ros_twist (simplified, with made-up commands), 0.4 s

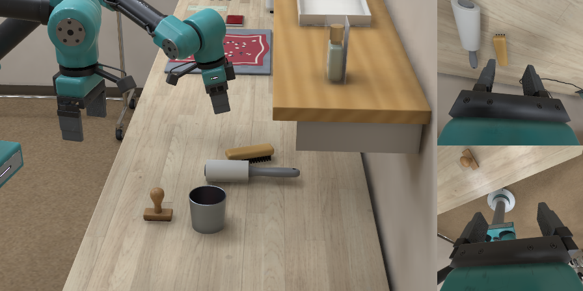R 633 -292 293, 0 0 -100, 0 -100 0, 94. L 776 145 155, 19 7 -98, -33 94 0, 52. Camera 1203 -1401 892, -24 85 -47, 96 27 -1

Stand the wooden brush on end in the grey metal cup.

right_twist: {linear: {x: 0.000, y: 0.000, z: 0.000}, angular: {x: 0.00, y: 0.00, z: 0.00}}
right_gripper: {position: 0.094}
left_twist: {linear: {x: 0.085, y: -0.033, z: -0.159}, angular: {x: 0.15, y: -0.27, z: 0.48}}
left_gripper: {position: 0.052}
